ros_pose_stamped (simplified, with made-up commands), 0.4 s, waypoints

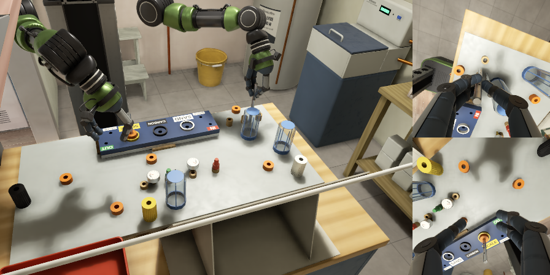R 561 61 165, 0 1 -100, -41 -91 0, 52, tips 0 -35 146, 12 34 147, -12 34 147. L 400 542 132, 0 0 -100, 95 30 0, 0, tips 0 8 146, 12 -7 147, -12 -8 147. Base. Camera 1228 108 722, -72 23 -66, 27 96 5
right_pose: {position: {x: 0.5609, y: 0.0614, z: 0.1652}, orientation: {x: -0.978, y: 0.210, z: 0.002, w: 0.002}}
right_gripper: {position: 0.0523}
right_thumb: {thumb_x: 0.0000, thumb_y: -0.0353, thumb_z: 0.1456}
right_index: {index_x: 0.0115, index_y: 0.0342, index_z: 0.1468}
right_middle: {middle_x: -0.0115, middle_y: 0.0341, middle_z: 0.1468}
left_pose: {position: {x: 0.4002, y: 0.5421, z: 0.1321}, orientation: {x: -0.590, y: -0.808, z: -0.001, w: 0.001}}
left_gripper: {position: 0.0000}
left_thumb: {thumb_x: 0.0000, thumb_y: 0.0083, thumb_z: 0.1457}
left_index: {index_x: 0.0115, index_y: -0.0074, index_z: 0.1468}
left_middle: {middle_x: -0.0115, middle_y: -0.0078, middle_z: 0.1470}
base: {forward: 0.0000, left: 0.0000, turn_left: 0.000}

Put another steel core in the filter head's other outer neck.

right_pose: {position: {x: 0.5622, y: 0.0606, z: 0.1654}, orientation: {x: -0.977, y: 0.215, z: 0.002, w: 0.001}}
right_gripper: {position: 0.0528}
right_thumb: {thumb_x: 0.0000, thumb_y: -0.0349, thumb_z: 0.1456}
right_index: {index_x: 0.0115, index_y: 0.0340, index_z: 0.1467}
right_middle: {middle_x: -0.0115, middle_y: 0.0347, middle_z: 0.1467}
left_pose: {position: {x: 0.4213, y: 0.3799, z: 0.1552}, orientation: {x: -0.767, y: -0.641, z: 0.000, w: 0.001}}
left_thumb: {thumb_x: 0.0000, thumb_y: 0.0046, thumb_z: 0.1440}
left_index: {index_x: 0.0115, index_y: -0.0034, index_z: 0.1453}
left_middle: {middle_x: -0.0115, middle_y: -0.0036, middle_z: 0.1455}
